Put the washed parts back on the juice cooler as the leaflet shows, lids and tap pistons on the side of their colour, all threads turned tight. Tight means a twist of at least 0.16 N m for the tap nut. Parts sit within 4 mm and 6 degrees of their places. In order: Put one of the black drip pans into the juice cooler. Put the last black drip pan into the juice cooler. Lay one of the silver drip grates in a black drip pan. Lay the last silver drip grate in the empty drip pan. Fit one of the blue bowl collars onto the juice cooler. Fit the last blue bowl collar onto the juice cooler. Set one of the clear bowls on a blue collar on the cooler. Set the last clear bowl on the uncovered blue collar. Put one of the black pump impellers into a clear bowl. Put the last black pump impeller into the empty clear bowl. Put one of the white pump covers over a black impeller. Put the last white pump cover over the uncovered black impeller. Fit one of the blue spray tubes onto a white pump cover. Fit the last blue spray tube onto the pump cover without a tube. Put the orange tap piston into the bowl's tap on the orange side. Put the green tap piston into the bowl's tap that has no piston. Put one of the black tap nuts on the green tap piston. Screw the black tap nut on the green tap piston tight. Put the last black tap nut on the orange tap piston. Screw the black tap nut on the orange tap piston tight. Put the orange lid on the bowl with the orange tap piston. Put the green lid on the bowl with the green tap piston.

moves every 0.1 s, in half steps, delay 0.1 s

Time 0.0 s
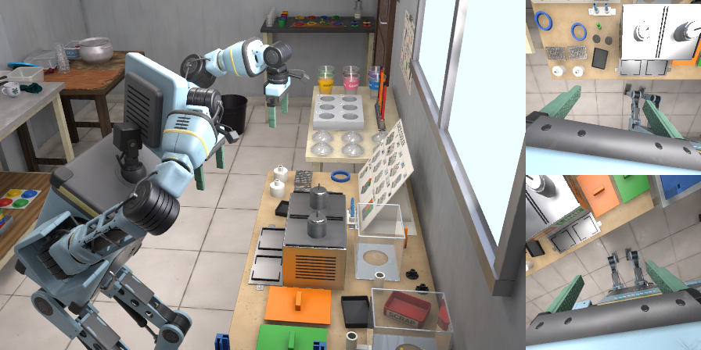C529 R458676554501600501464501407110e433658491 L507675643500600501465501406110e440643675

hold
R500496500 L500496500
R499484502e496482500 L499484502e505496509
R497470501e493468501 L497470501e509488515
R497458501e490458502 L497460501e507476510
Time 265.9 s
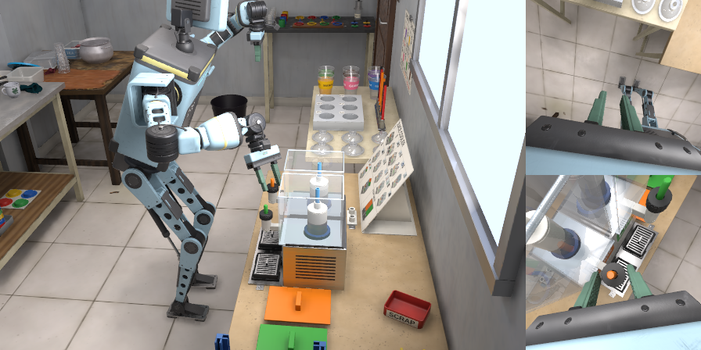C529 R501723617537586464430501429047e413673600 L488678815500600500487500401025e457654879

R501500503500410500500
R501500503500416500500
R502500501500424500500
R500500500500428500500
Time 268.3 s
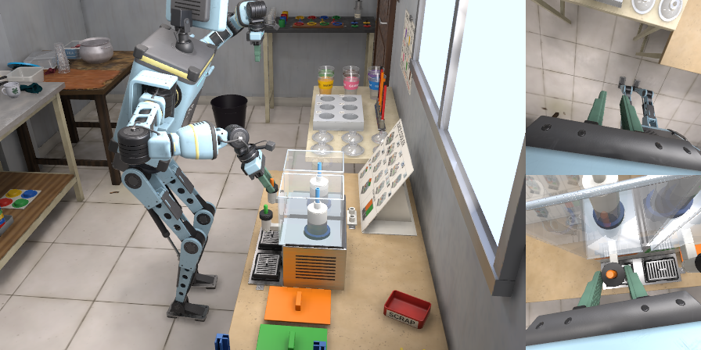C529 R501723618551586494488500401039e398672599 L488678815500600500487500401025e457653879

R501502498500578500500e553502499
R501502498500586500500
R501502498500594500500e586494508
R501502498500602500500
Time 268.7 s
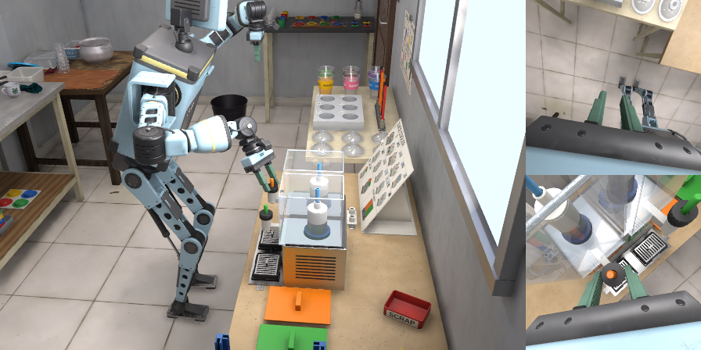C529 R501723617539586466432501426039e409673600 L488677815500600500487500401025e457653879

R500500500500582500500
R500500500500540500500
hold
hold
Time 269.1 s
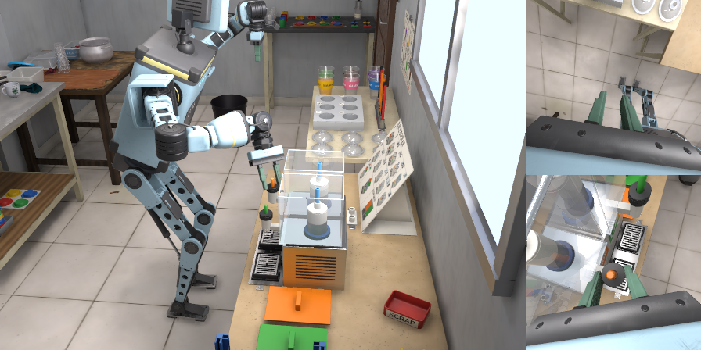C529 R501723618520586452407502464039e425672603 L488678815500600500487500401025e458654879

hold
hold
R500500500500500500510
R500500500500500500508
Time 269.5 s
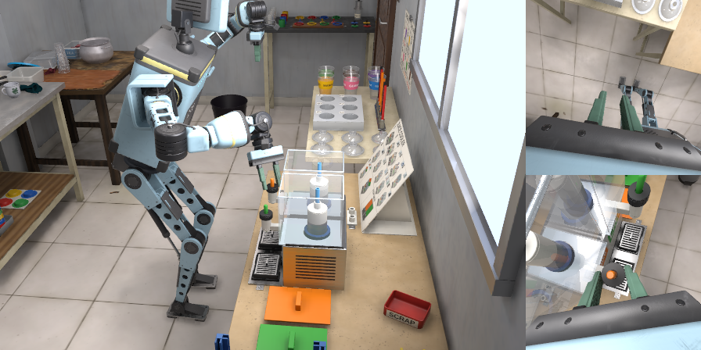C529 R501723617520586452407502464039e425672603 L488678815500600500487500401025e458654879

hold
hold
R500500500502494501500
R500502500502456501500
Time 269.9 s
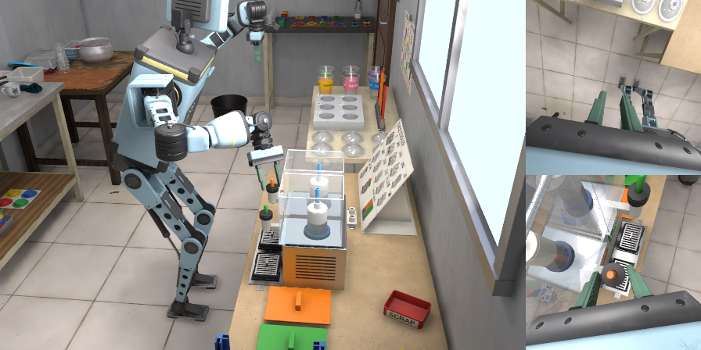C529 R501723617520586453407502464047e425672603 L488678815500600500487500401025e458654879

R500502500500416500500
R500500500500404500500
R500498500500408500500
R501500503500416500500
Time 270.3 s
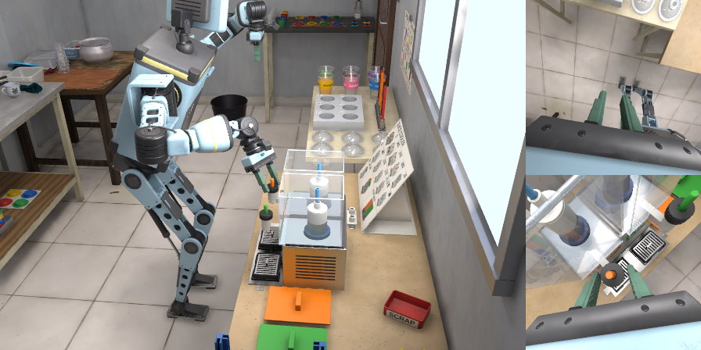C529 R501723617542586471443501418047e411673600 L488677815500600500487500401025e458654879

R501500503501422498500
R502500501501426498500
R500500500500428500500
R500500500498428499500
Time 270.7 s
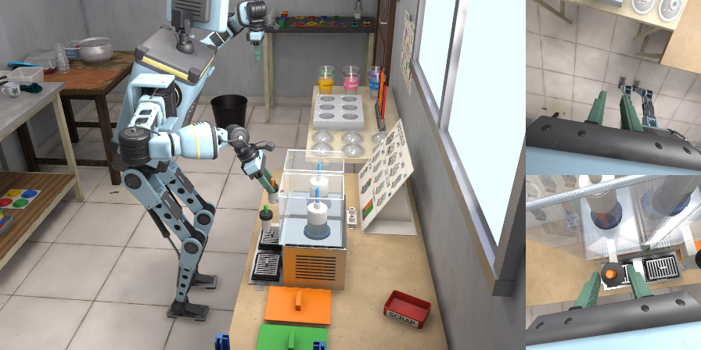C529 R501723618552586499498501400047e399673599 L488678815500600500487500401025e458654879

R502500501498428499500
R499500502500434500460
R499500502500458500460
R499500502500486500461
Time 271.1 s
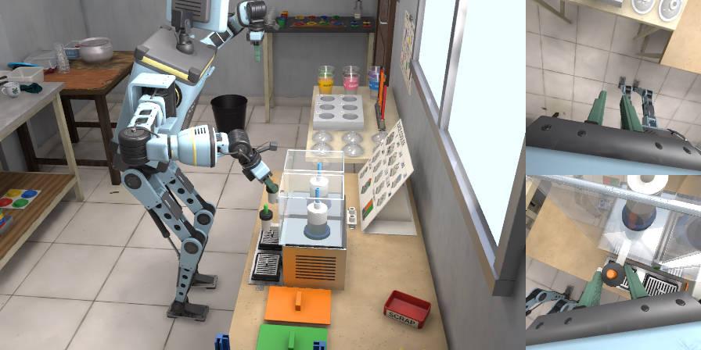C529 R501723618546586523546500411038e399673599 L488678815500600500487500401025e458654879

hold
R499500502498504499500
R500500500500528500500
R501500498500556500500
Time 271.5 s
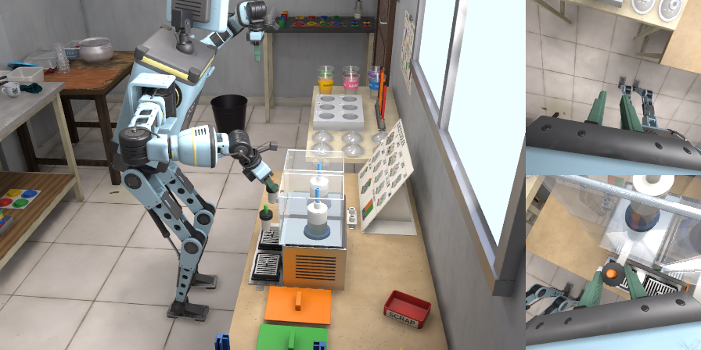C529 R501723618546586523544500410038e399673599 L488678815500600500487500401025e458654879

R501500498499568502500
R501500498499572502500
R499500497500572500500
R501500494500578500500
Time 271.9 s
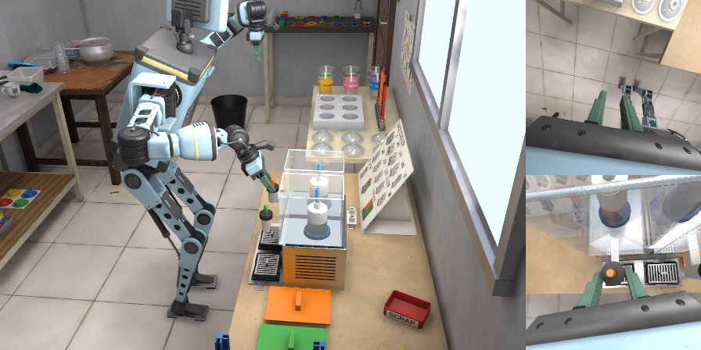C529 R501723618552586498497500400040e398673599 L488678816500600500487500401025e458654879

R501500494500582500500e548498500
R501500498500572500500
R499500497501544498500
hold
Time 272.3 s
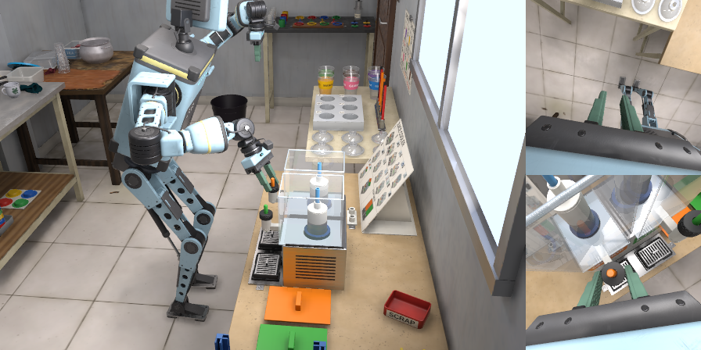C529 R501723618545585474449500414040e406673599 L488678815500600500487500401025e457653879

hold
hold
hold
R498502495502524501500
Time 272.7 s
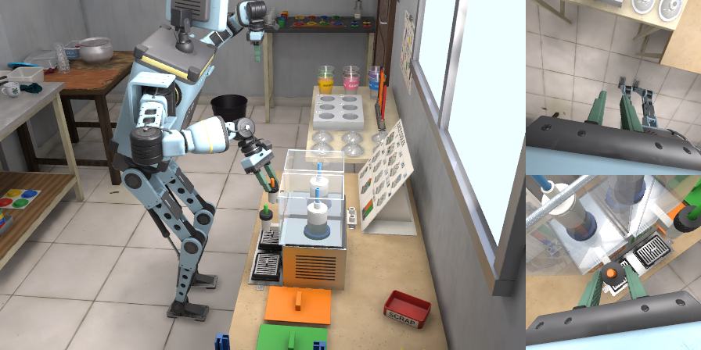C529 R501723618545585473446501416039e407673599 L488678815500600500487500401025e457654879

R496502494502540501500
R498502495500530500500e525496502
hold
hold
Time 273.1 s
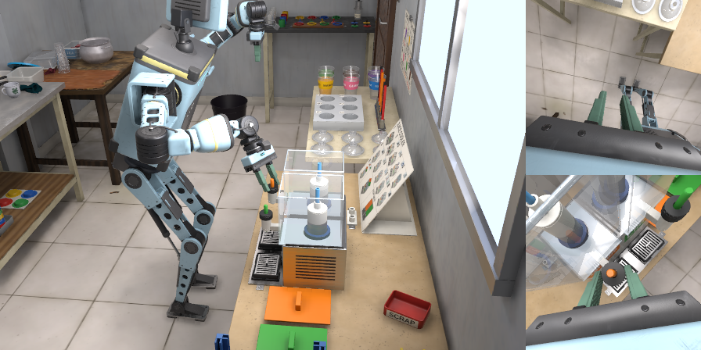C529 R501723617539585465432502427039e411673600 L488678816500600500487500401025e457654879

hold
R498500499499500502515
hold
hold
hold
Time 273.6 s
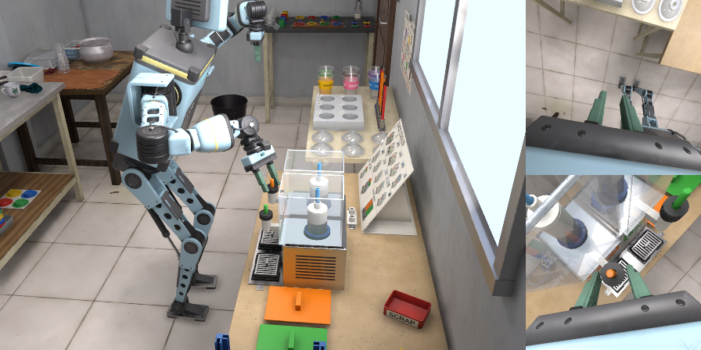C529 R501723617538585465432501427052e411673600 L488678815500600500487500401025e457654879

R502490501502500501500
R500470500504498502500
R498456499506490507526
R496454498510480513500
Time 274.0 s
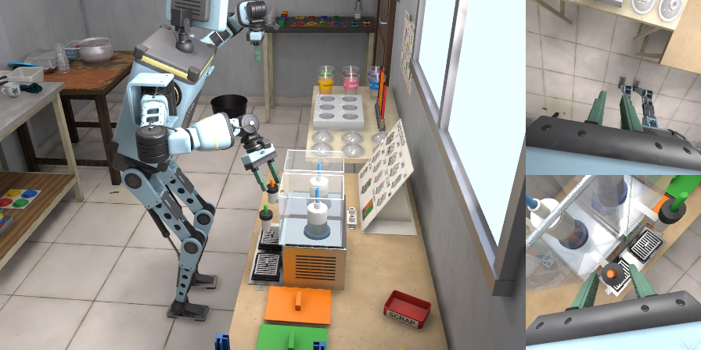C529 R501720617538586466432501427053e411672600 L488678815500600500487500401025e457654879

R497456497512474516500
R497454497513472519500
R495454496513472521500
R493452495513472521500
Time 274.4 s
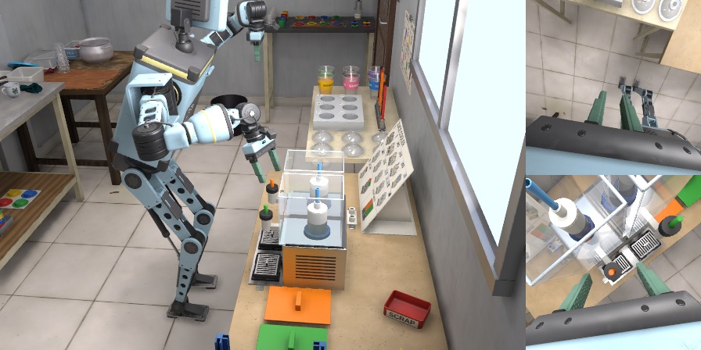C529 R499710616532593480446501416079e411670600 L488678815500600500487500401025e457654879

R493454495512472523500
R493454495510472522500
R492452492507472523500e531478505
R492452492506472522500
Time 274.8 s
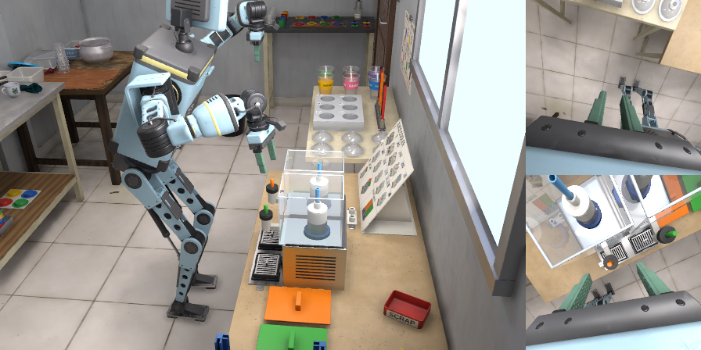C529 R498698615517598495468501405079e418666601 L488678815500600500487500401025e457654879

R492456492504474521500
R493466495503478519500
R497476497501486512500
R499490497
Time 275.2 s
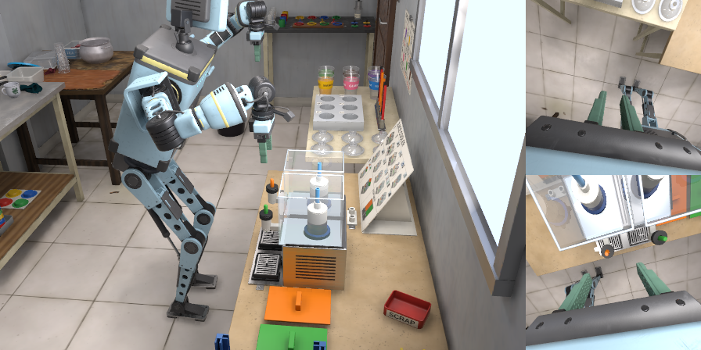C529 R496690614503600500485500401079e423663603 L488678815500600500487500401025e457654879

hold
hold
hold
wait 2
R500502500
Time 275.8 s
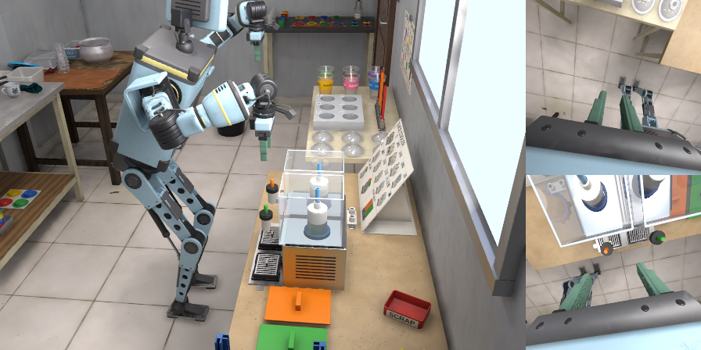C529 R496689613502600500487500401079e424662603 L488678815500600500487500401025e457654879

hold
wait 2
B501499500
B502496500
B503492500
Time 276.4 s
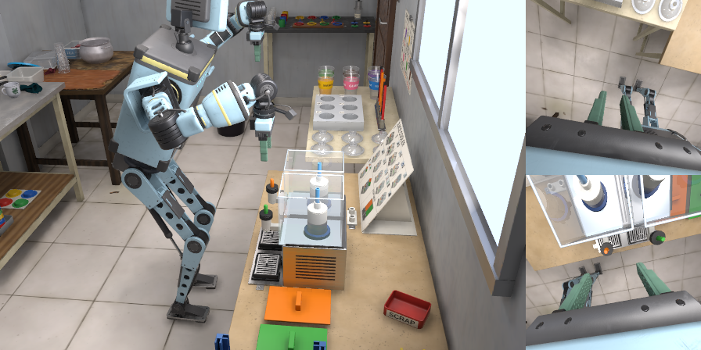C529 R496689613502600500487500401079e424662603 L488678815500600500487500401025e457654878

B505488500
B507484500
B508480500
B509477500
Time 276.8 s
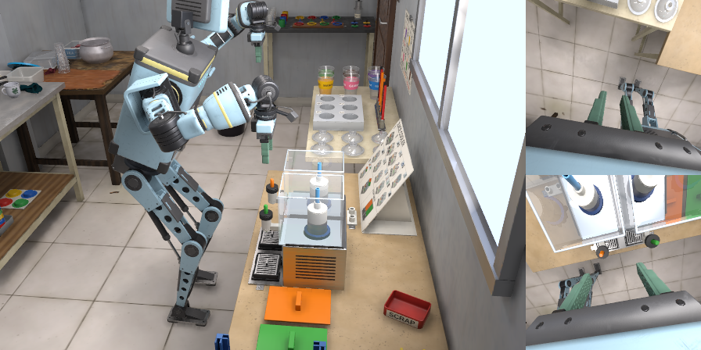C529 R497689608502600500487500401079e426662598 L489678810500600500487500401025e459654873

B511474500
B512471500
B513468500
B514466500
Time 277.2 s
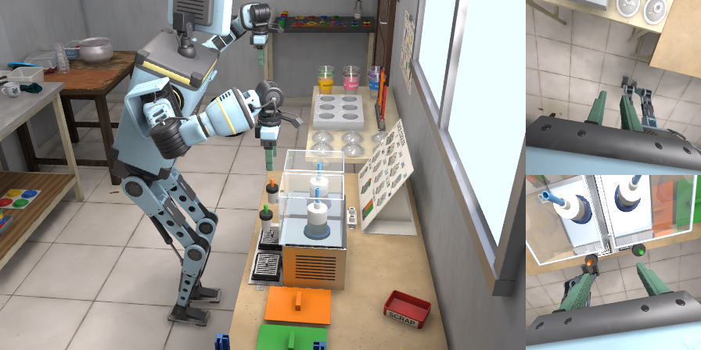C529 R501689594502600500487500401079e430662582 L493678796500600500487500401025e463654858

B515465500
B515464500
B515463501
B515462501
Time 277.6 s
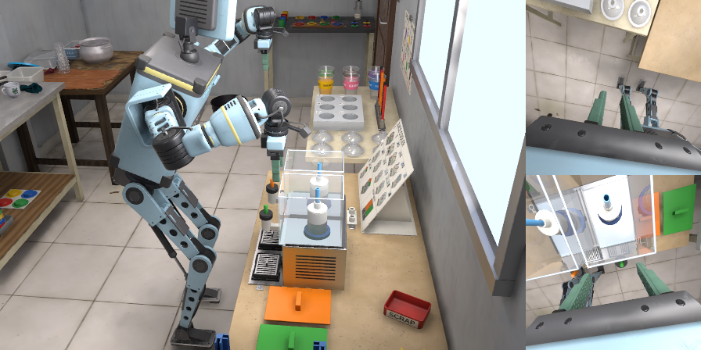C529 R505689580502600500487500401079e433662570 L497678782500600500487500401025e466654845

B515462500
B515464500
B515465500
B514466500
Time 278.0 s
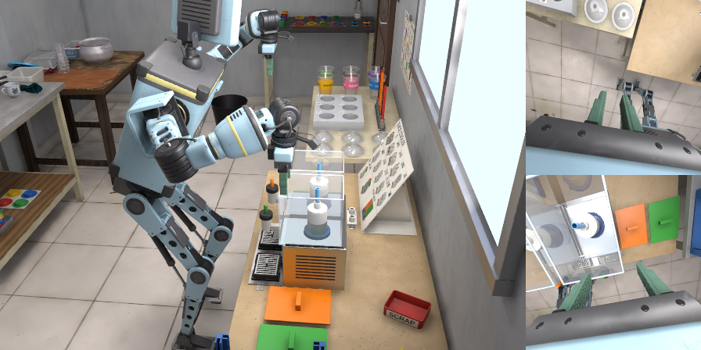C529 R510689562502600500487500401079e438662552 L501677764500600500487500401025e471654828

B513468500
B512471500
B511474500
B510476500
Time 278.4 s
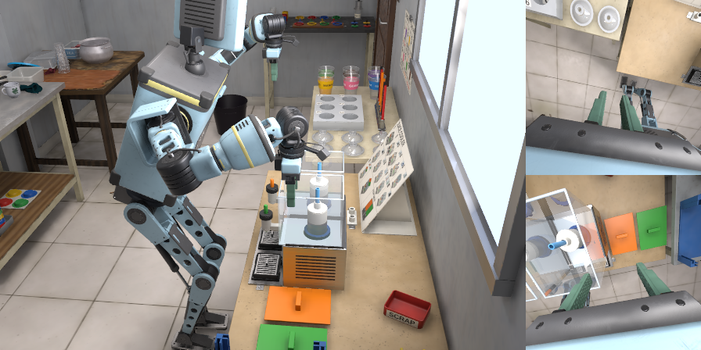C529 R514689546502600500487500401079e443662534 L506677748500600500487500401025e476654810

B508480500
B507484500
B505487500
B504491500
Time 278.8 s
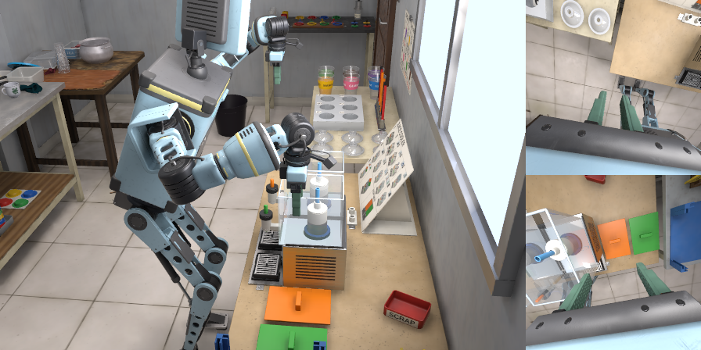C529 R517689538502600500487500401079e445662528 L508677740500600500487500401025e478654803

B502496500
hold
hold
hold
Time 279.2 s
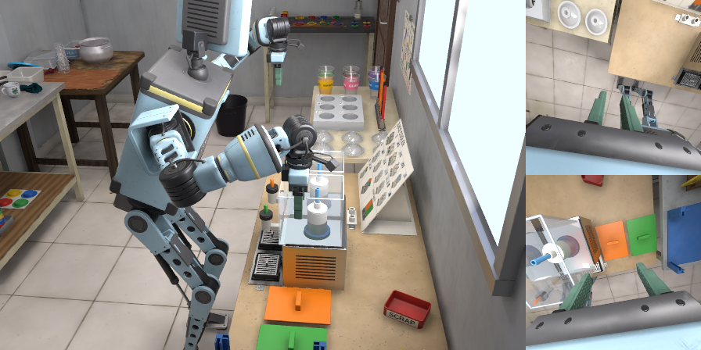C529 R517689535502600500487500401079e446662525 L509678737500600500487500401025e478654801

hold
hold
R500526500
R500554500
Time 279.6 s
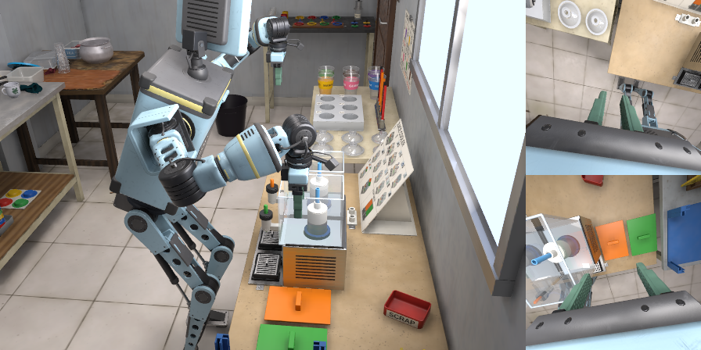C529 R517690536502600500487500401079e445663525 L509677738500600500487500401025e478654801

R500578500
R500592500
R500600500
R500600500
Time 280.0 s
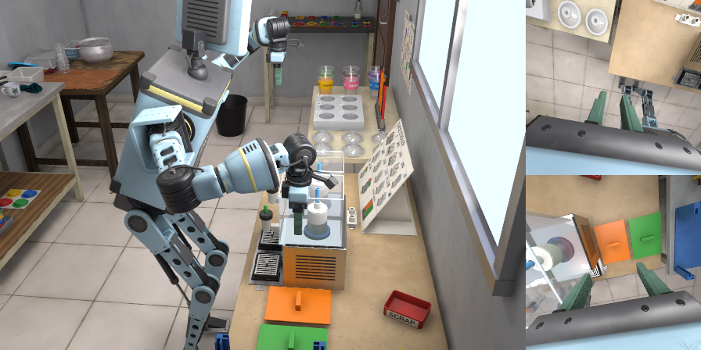C529 R518705536501600500487500401079e443667524 L509678738500600500487500401025e478654801

R500600500
R500600500e498516499
R500600500
R500598500
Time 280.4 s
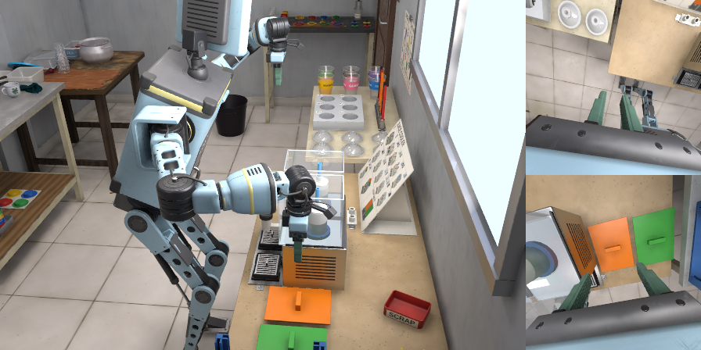C529 R518728536501600500487500401079e441672524 L509678738500600500487500401025e478654801

R500602500
R500598500
R500582500
R500560500
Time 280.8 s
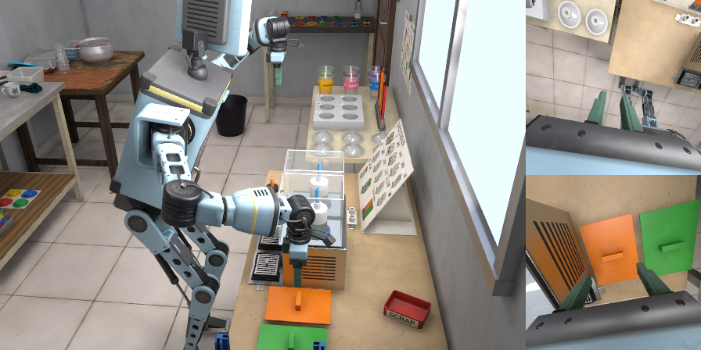C529 R518752536501600500487500401079e444679525 L509678738500600500487500401025e478654801

R500530500
R500508500
hold
hold
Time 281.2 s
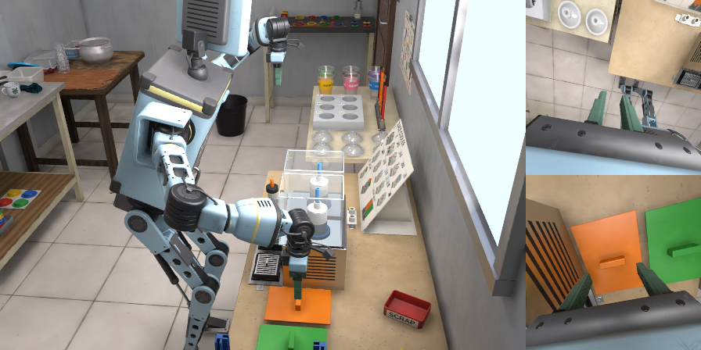C529 R518758536502600500487500401079e445680525 L509678738500600500487500401025e478654801

hold
hold
R499498502
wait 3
R501522503
R500544504e515508505
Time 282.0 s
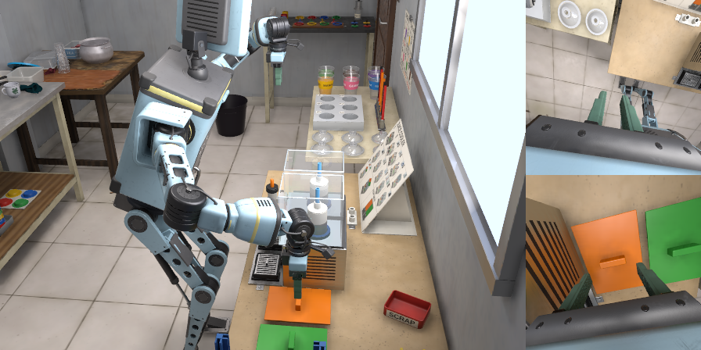C529 R518758536502600500487500401079e444680525 L509678738500600500487500401025e478654801

R499558502499498502500
R500558500
R497548501
R498532499
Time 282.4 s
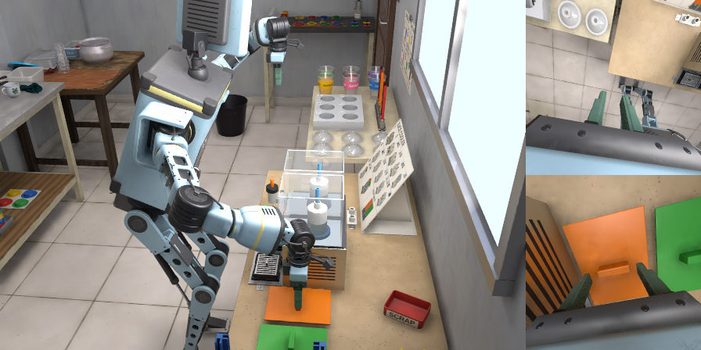C529 R519769537501600500488500401079e448683526 L509678738500600500487500401025e478654801

R500518500
R500510500
hold
hold
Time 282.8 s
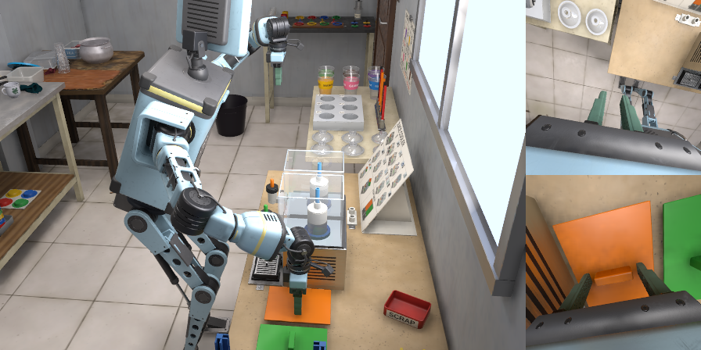C529 R518774537501600500488500401079e449685527 L509677738500600500487500401025e478654801

R500500500500500500460
R500500500500500500460
R500500500500500500460
R500500500500500500460
